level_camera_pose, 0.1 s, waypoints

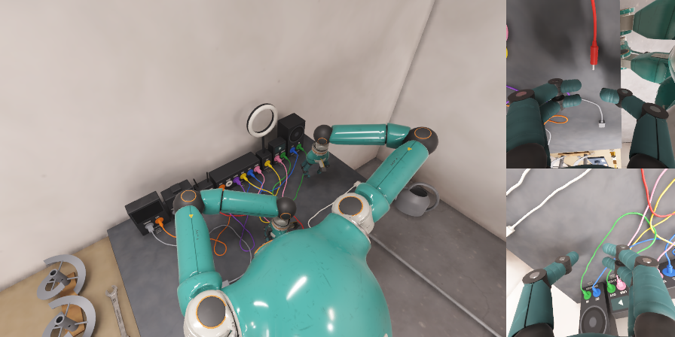R 212 850 784, -3 99 14, -98 0 -18, 34, tips 0 -26 146, 12 25 147, -12 25 146. L 20 930 479, -18 98 -7, 31 -1 -95, 24, tips 0 21 129, 12 -20 131, -12 -20 130. Base. Camera 994, -4 72 69, 100 6 0
R553712446497599514402500482034t500500500i500500500m500500500 L505733370482598493531499405024t500500500i500500500m500500500 B500500500

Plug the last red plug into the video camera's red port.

R553712446497599513402500482034m500499500 L510734372483598493532499405024
